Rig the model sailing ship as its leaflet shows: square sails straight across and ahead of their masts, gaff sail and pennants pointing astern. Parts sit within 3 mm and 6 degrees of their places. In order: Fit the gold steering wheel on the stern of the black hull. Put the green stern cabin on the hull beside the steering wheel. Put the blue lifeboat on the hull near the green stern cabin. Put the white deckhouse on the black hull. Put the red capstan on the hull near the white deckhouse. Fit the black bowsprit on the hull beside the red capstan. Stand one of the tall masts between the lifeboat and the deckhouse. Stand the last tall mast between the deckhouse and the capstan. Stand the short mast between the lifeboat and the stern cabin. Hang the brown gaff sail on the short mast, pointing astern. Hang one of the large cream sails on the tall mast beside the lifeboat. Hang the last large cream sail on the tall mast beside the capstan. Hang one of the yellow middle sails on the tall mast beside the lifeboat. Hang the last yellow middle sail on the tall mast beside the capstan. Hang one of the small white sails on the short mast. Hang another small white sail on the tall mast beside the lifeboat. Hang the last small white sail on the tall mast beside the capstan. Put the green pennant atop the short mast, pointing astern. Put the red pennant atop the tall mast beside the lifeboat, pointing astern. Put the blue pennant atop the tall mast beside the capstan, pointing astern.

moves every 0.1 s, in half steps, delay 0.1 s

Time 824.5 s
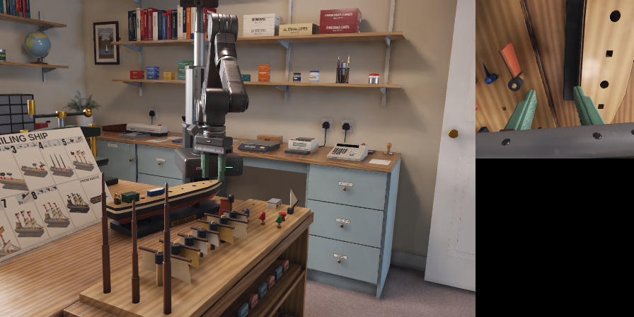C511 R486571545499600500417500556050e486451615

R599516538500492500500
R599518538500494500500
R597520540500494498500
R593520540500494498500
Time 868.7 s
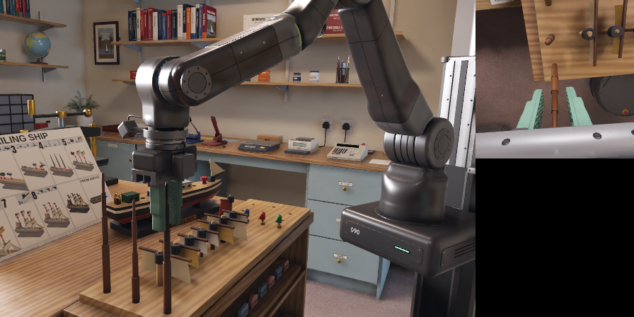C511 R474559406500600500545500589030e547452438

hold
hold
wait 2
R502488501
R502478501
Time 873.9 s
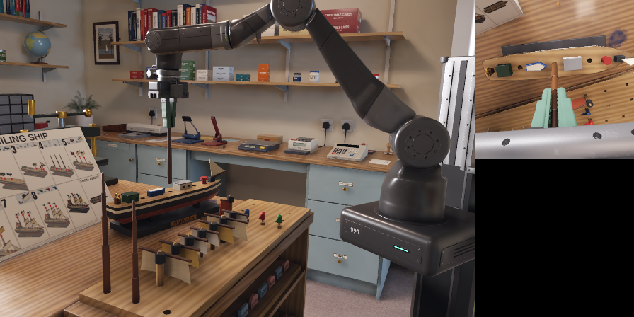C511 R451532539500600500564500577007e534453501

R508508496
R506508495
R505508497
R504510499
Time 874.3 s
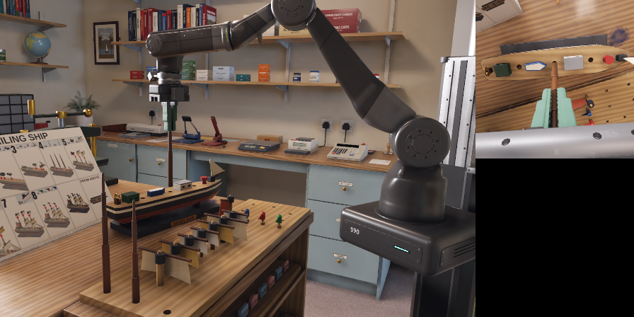C511 R452534538500600500564500577007e534453501

R504510499
R503508499
R503508499
R503506499
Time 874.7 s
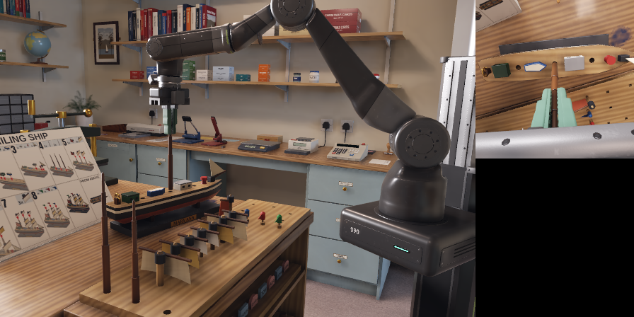C511 R452536538500600500564500577007e534453501

R502504501
R504502501
R507500504
R503498503
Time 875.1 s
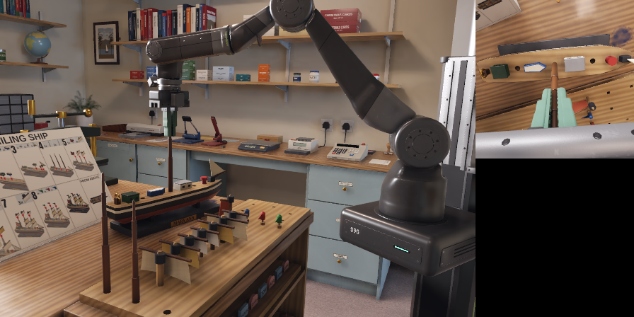C511 R452538538500600500564500577007e533454501

R498498499
R497500495503500499500
R502500492
R508500494
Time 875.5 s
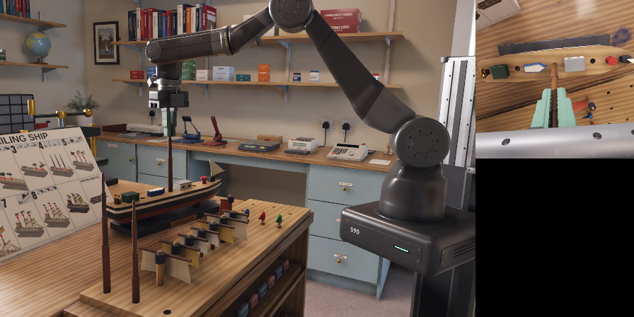C511 R451538538501600500564499577007e533454501

R507502498
R503506503
R501510503
R502510501
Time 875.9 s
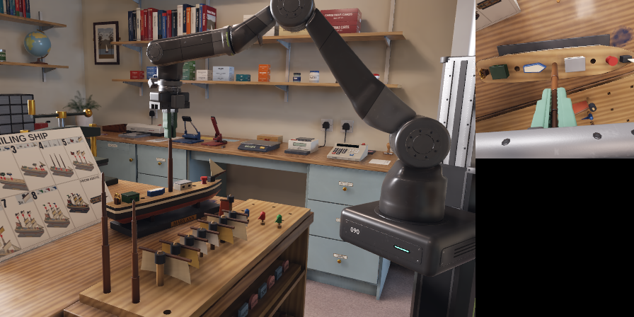C511 R452539537500600501564499577007e533454501

R504508499
R504508499
R504510501
R502510501
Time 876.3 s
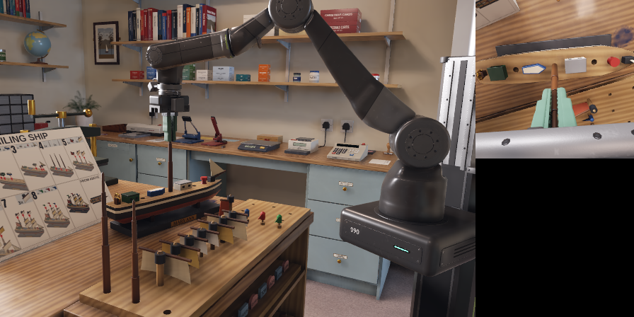C511 R452542538500600501564499577007e533454501

R503510499
R503510499
R503510499
R504510499
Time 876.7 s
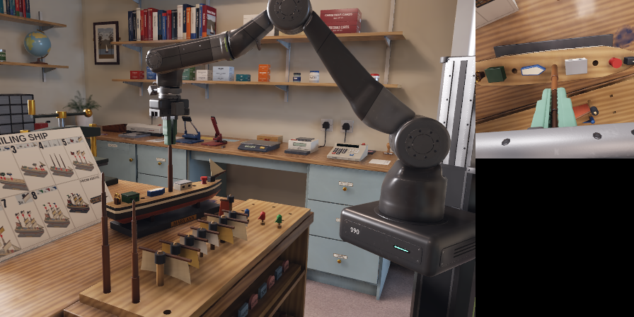C511 R452545538500600501564499577007e532455501

hold
hold
R502500501
hold
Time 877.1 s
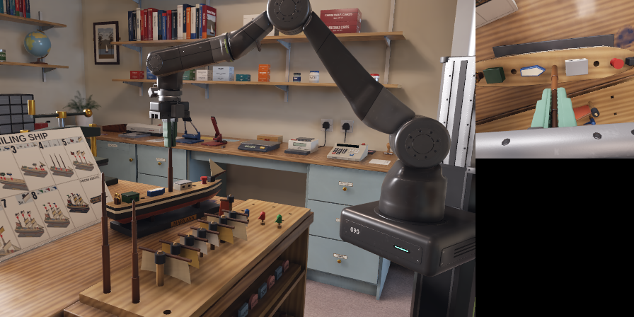C511 R452546538500600501564499577007e532455501

hold
R504498499
R503498499500500500515
hold
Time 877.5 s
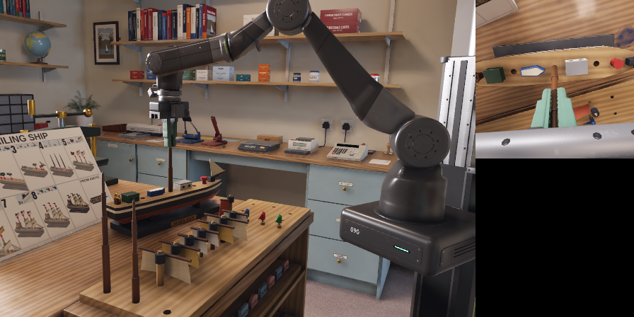C511 R452546538500600501564499577007e531455501

hold
R504496499
hold
hold
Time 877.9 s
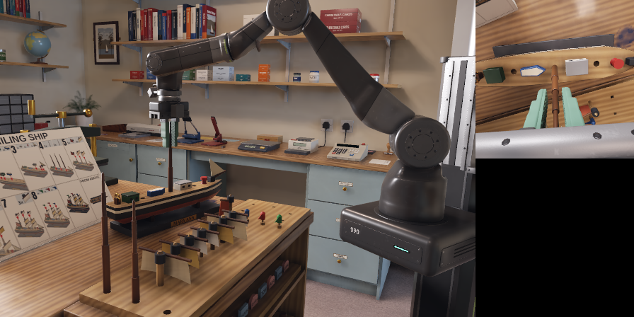C511 R452545538500600501564499577022e531455501

hold
R502486501
R502468501
R503450499
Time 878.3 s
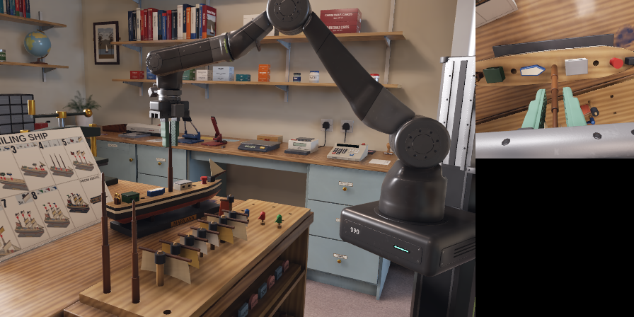C511 R452545538500600501564499577022e532455501

R503440499
R503426499
R503412497500500500508
R503420471500492500500
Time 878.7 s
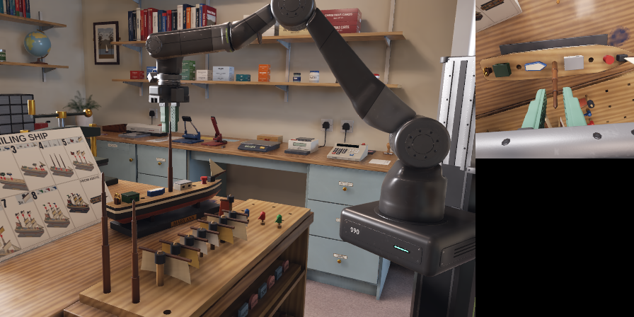C511 R452532538500600501564499577022e534452500

R498438439500482500500
R494464410500476500500
R493484400500474500500
R495498396500474500500
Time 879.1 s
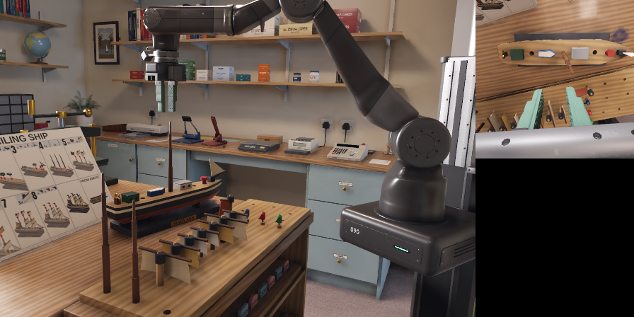C511 R451519526500600501555499583030e537448495

R495506394500474500500
R495508394500474500500
R493508393500474500500
R493508393497474501500
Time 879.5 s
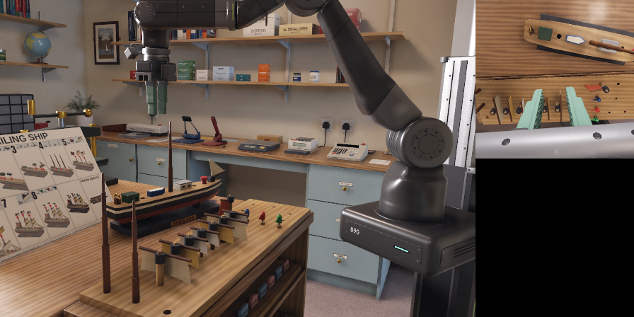C511 R449520504500600501538499592030e539447484

R495510394497474501500
R496510396500476500500
R495508394500476500500
R493508393498474499500
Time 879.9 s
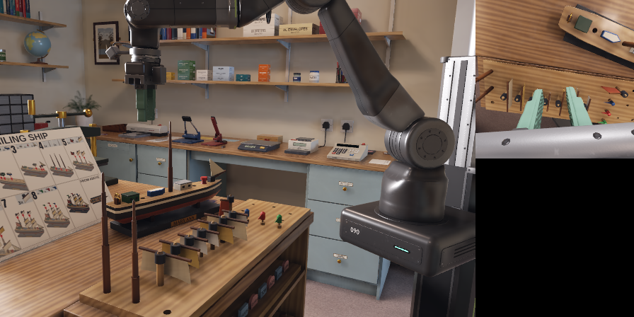C511 R447522481500600501520499598030e538447475

R495510396498474499500
R495510396500474500500
R495508394499476502500
R493510393499476502500
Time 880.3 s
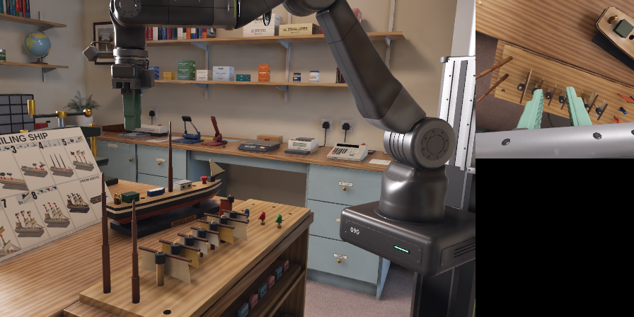C511 R445525459500600501501499600030e536450464

R493514395500474500500
R495520396498474499500
R495524400498474499500
R496534417500478500500
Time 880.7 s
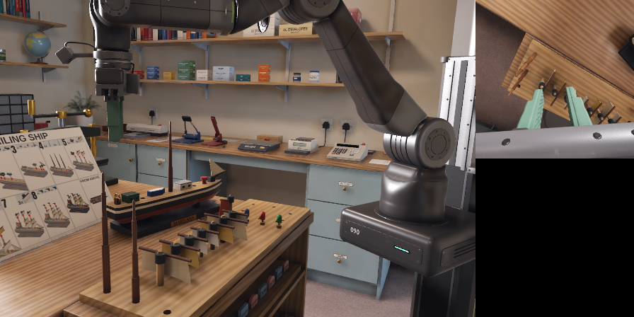C511 R443528436500600501482500598030e534457453

R499548437500480500500
R500554465
R502552488497496501500
R502540501
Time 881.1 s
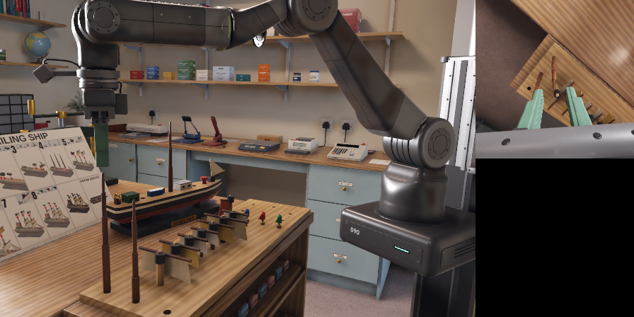C511 R442538422501600501469499595030e531464446

R501528503
R502514501
R502506501
hold
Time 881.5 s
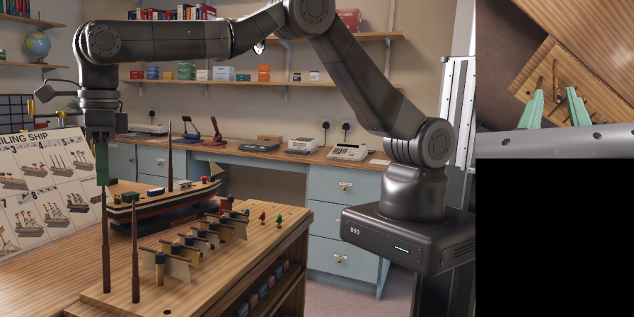C511 R442545422500600500468500595030e530465445

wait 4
R501498503
hold
hold
hold
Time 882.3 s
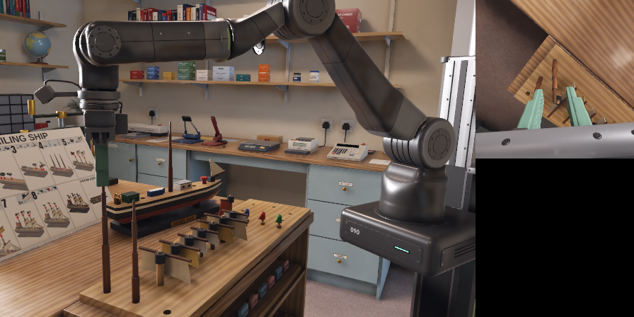C511 R442545422500600500469500595030e530465445

R502514501
R502530501
R503544499
R503548499
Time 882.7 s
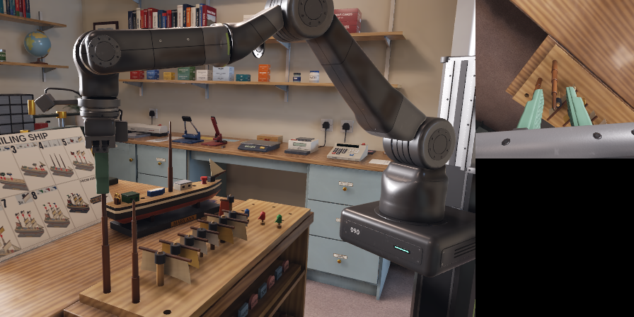C511 R442549422500600500469500595030e529466445

R504542501
R504530501
R502518501
R502508501
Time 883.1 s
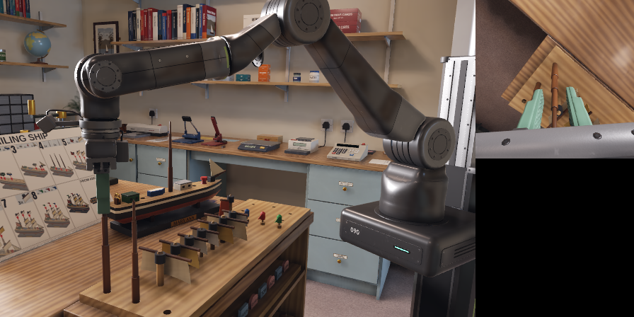C511 R442558422500600500469500595030e527468444

hold
R502498501
R502498501500500500470
hold
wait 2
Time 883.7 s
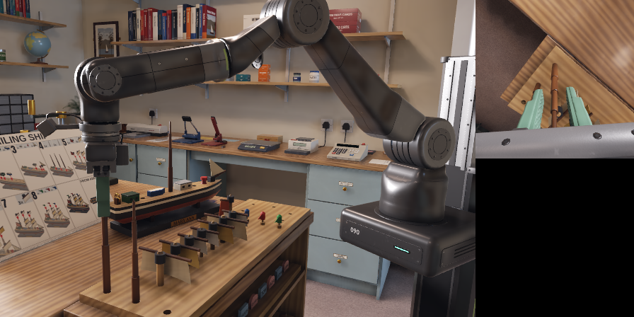C511 R442559422500600500469500595030e527469444

hold
hold
hold
hold
R503488499
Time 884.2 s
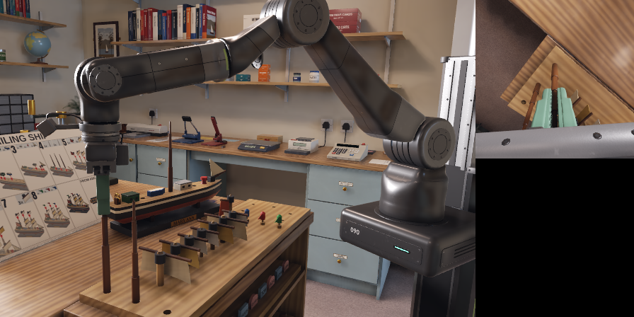C511 R442559422500600500469500595007e527469444

R502476501
R502468501
R503468505
R507462519
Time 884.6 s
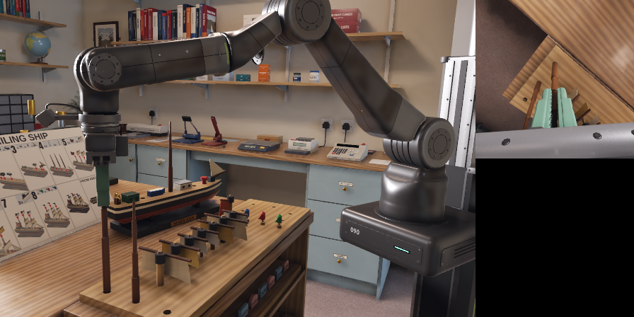C511 R442554422500600500469500595007e528468445

R509456538500502500500
R514456563500504500500
R516462584500504500500
R519466600500504500500
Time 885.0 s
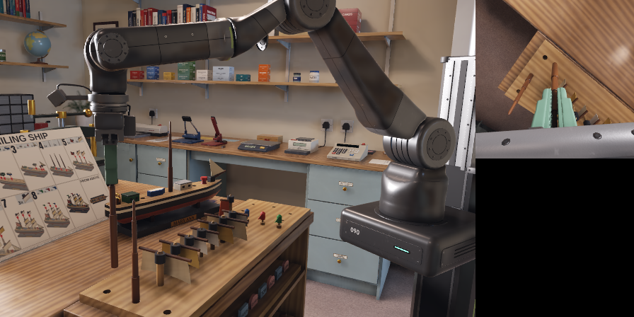C511 R444546432500600500470500595007e531462450

R522470605500506500500
R521474607502506501500
R521478607502504501500
R521480607501504498500
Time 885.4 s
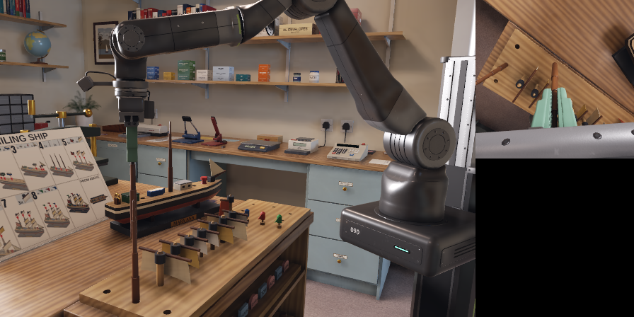C511 R448540455500600500474500597007e535452461

R521478609501506498500
R521478609500506500500
R521478607502506501500
R523480608502506501500
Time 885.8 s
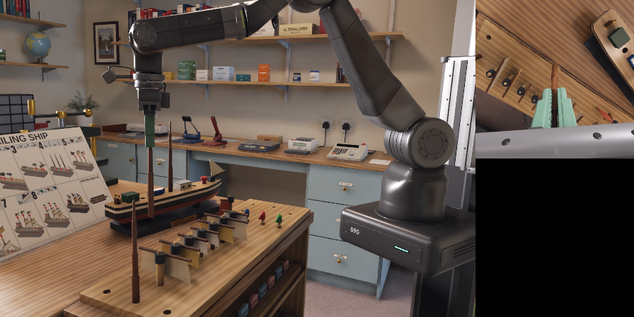C511 R452536478500600499478501597007e539447472

R521480607
R521480607500504500500
R521478607500506500500
R521478607500506500500
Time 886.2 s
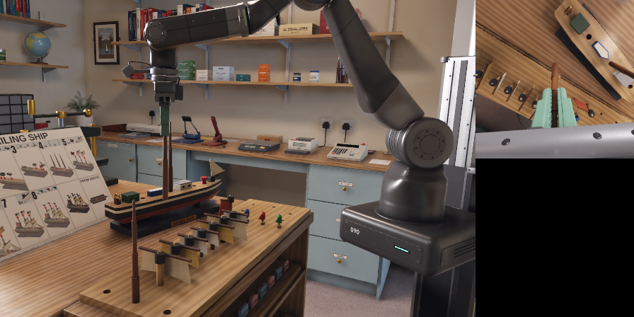C511 R456532501500600499481501598007e542444483

R521478609502504501500
R521480609503504499500
R523480608501506498500
R521482607500506500500
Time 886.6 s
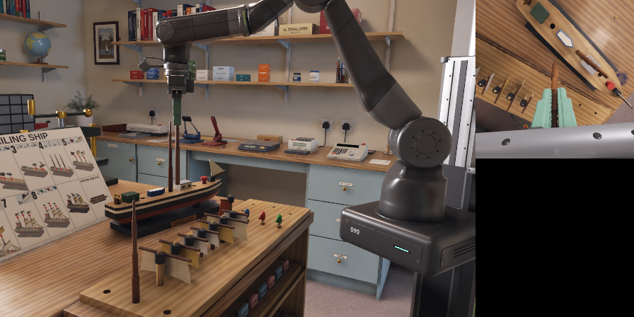C511 R460527528501600499485501599007e544444495

R521486607502506501500
R522492599502504501500
R518496589500504500500
R515506572500504500500
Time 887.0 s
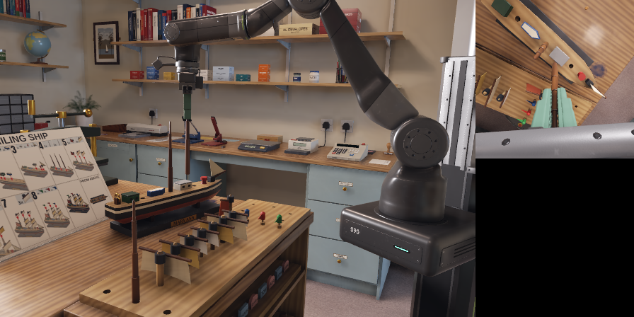C511 R464525547500600500488501599007e543445503

R513516554
R508520530502502501500
R504520514
R503514503
